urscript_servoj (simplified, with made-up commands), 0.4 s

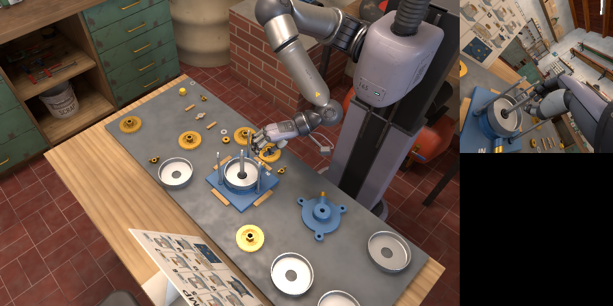R joints 123 21 52 125 -127 -98 133, 491 -82 1016, 39 -29 -87, 75 -45 49, 16, tips 13 25 105, 18 54 106, 3 54 105, -11 54 102. Torso joints 784. Base. Camera 938 305 1755, -41 -47 -78, -73 68 -3
servoj([2.1512, 0.3643, 0.9040, 2.1737, -2.2158, -1.7131, 2.3238])
rq_move(204)
set_thumb([0.013, 0.025, 0.105])
set_index([0.018, 0.054, 0.106])
set_middle([0.003, 0.054, 0.105])
set_ring([-0.011, 0.054, 0.102])
set_torso([0.784])
set_base([0.000, 0.000, 0.0000])

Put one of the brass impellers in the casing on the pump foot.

rq_move(100)
set_thumb([0.013, -0.006, 0.105])
set_index([0.014, 0.086, 0.105])
set_middle([0.005, 0.037, 0.073])
set_ring([-0.009, 0.033, 0.072])
